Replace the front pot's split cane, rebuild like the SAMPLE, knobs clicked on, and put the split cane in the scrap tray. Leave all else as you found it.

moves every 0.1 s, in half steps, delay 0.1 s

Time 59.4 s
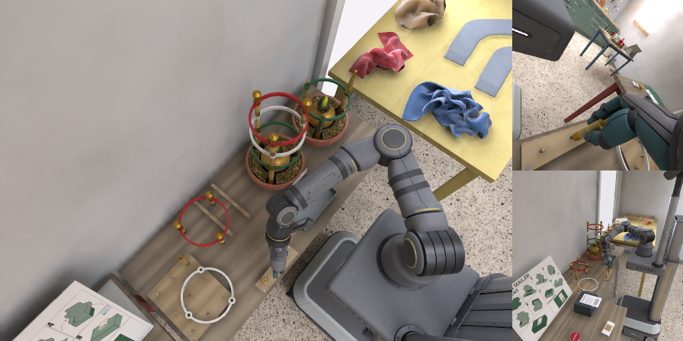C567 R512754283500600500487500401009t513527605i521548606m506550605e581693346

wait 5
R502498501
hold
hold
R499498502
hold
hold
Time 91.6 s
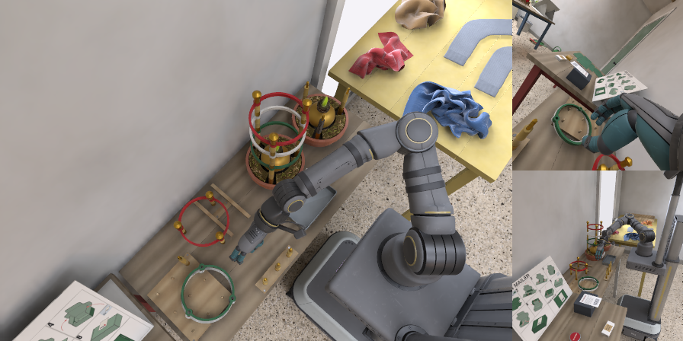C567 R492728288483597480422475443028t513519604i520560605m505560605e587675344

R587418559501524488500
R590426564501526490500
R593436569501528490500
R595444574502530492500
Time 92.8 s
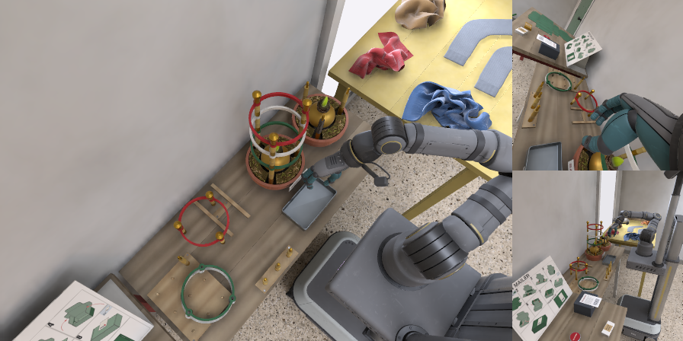C567 R539704328490599491401490495028t513519604i520560605m505560605e643672321

R564506608502540492500
R556512610502540492500
R543518610502540492500
R532524613504540493500
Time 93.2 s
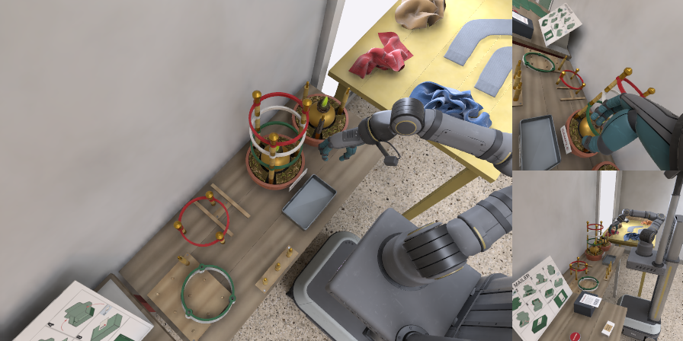C567 R550705347493600494402494518028t513519604i520560605m505560605e648671313

R521532614504540493500e480472513
R510536617504540493500e469472527
R499542616504540493500e458470536
R492546614504540493500e448468543
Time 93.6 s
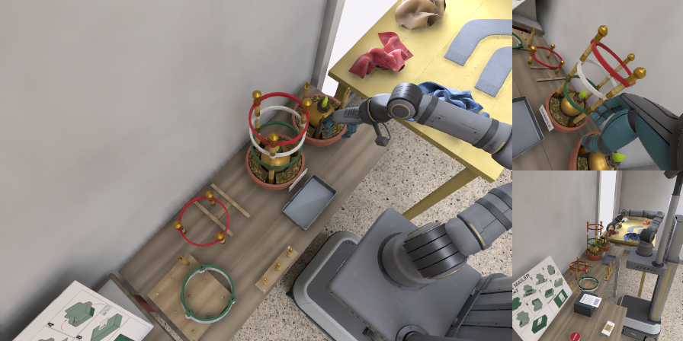C567 R553711367496600496409498541028t513519604i520560605m505560605e645667315

R484546604504536493500e443472544
R480544590506530493500e446478543
R480538569506522495500
R484532547505514497500
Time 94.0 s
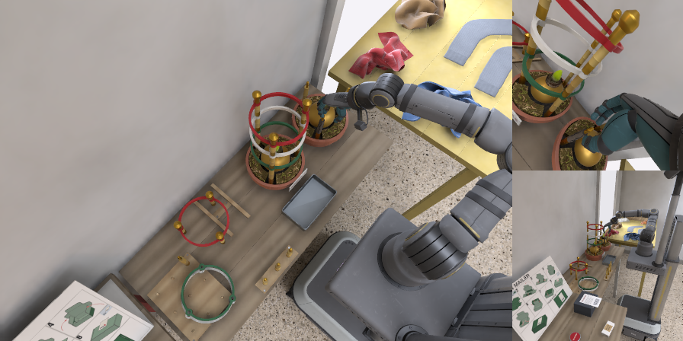C567 R551719384500600498419501559028t513519604i520560605m505560605e636662322

R490520526502508499500
R495510511
hold
hold
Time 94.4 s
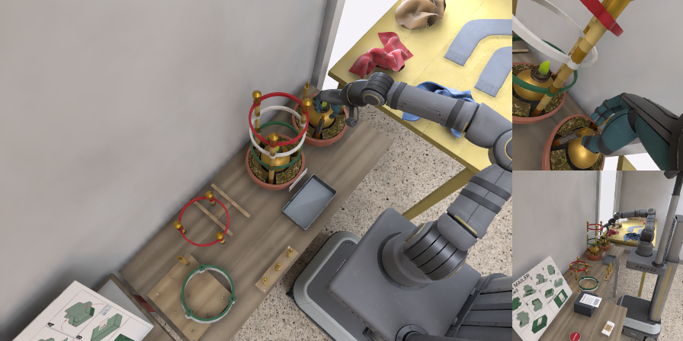C567 R549722389500600500422501563028t513519604i520560605m505560605e631662326

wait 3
R498500499
hold
hold
R498500501
hold
hold
R500534500
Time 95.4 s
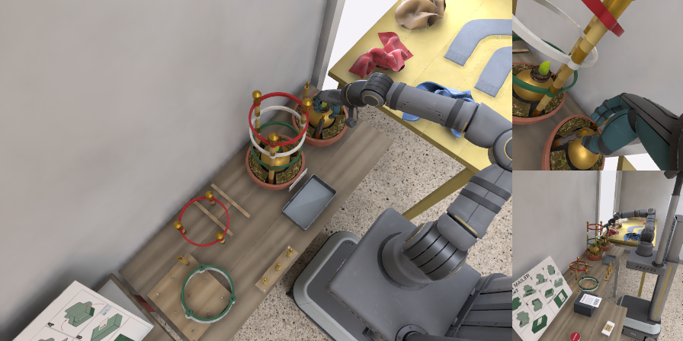C567 R549722389500600500422500563028t513519604i520560605m505560605e631661326

R500566500499500502500
R498582501
R498572501t500502500i500497500m500498500
R498552499t500503500i500498500m500499500
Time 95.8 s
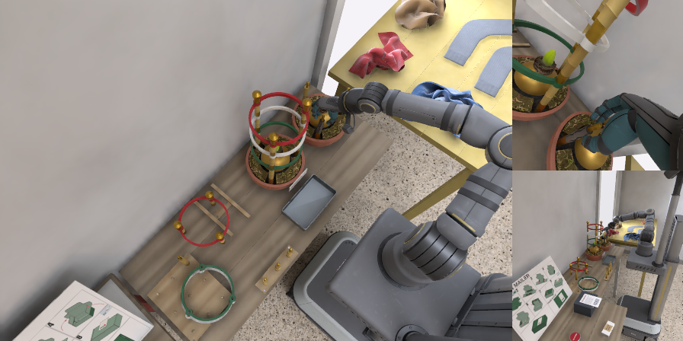C567 R549732389500600499422500563028t513519604i520560605m505560605e631663328

R500536500t500505499i500497499m500498499e497512510
R500520500t500500501i500499500m500500501e501508504
Rt500503500i500498500m500498500e501506502
R500502500t500500501i500500501m500499501
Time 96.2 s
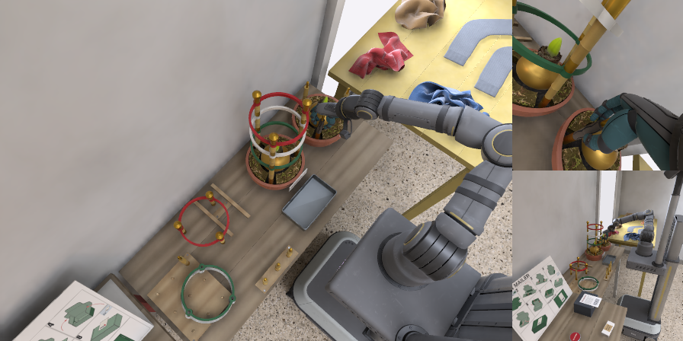C567 R549739389499600500422500563023t513522604i520557605m505558605e630665330

Rt500503500i500499500m500498500
Rt500505499i500498499m500497499
Rt500504500i500495500m500495500
Rt500504500m500495500
Rt500503500m500496500
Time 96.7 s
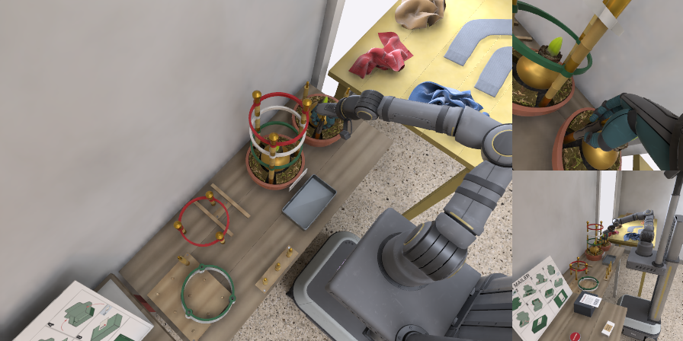C567 R549739389499600500422500563016t513526604i520555605m505555605e630665330

Rt500504500i500495500m500495500
Rt500504500i500494500m500495500
Rt500499500i500494500m500501500
Rt500503499i499498499m500499499
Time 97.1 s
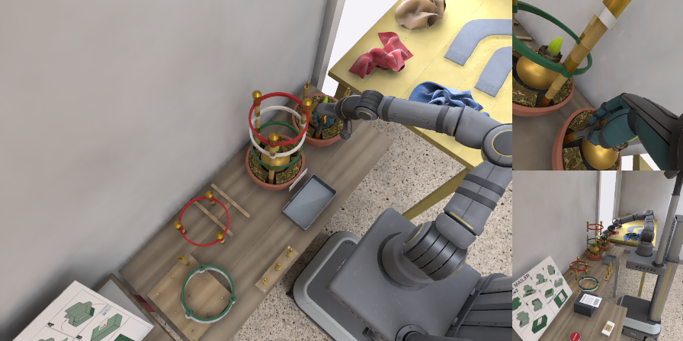C567 R549739389499600500422500563010t513528605i520550606m505551606e630665330

Rt500507498m500498499
Rt501507498
Ri500498499
hold
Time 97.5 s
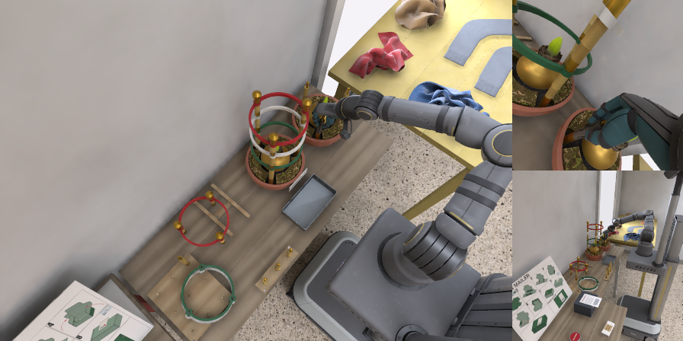C567 R549739389499600500422500563009t513528605i520550606m506551606e630665330

hold
R500482500
R500462500
R498432499
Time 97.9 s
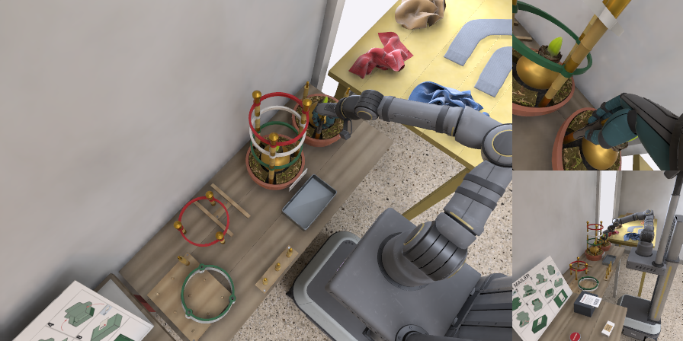C567 R549738389499600500422500563009t513529604i521550605m506551606e630665330

R498410501e508480481
R496388501e506478479
R496376499e502476480
R492366498501500498500t500505499i499497499m500496498e493470481
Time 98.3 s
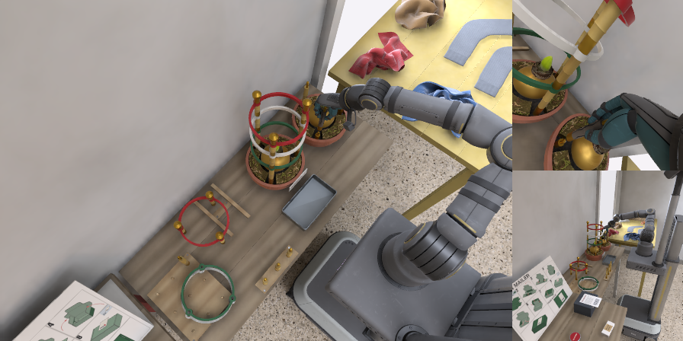C567 R549724389499600500422500563009t513529604i521550605m506551606e631662327

R487364494499498496500i499496499e485468487
R481364492e475466493
R476364489500496494500t500506498i499497499e466466496
R470366487502496494500
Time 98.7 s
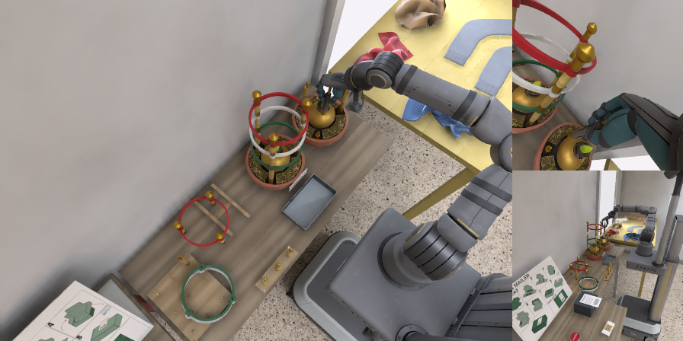C567 R547700388501600500422501563009t513528605i520549605m506550605e629656324

R463368483502494492500
R453374476503494490500
R442380469501492490500
R429390458501490488500
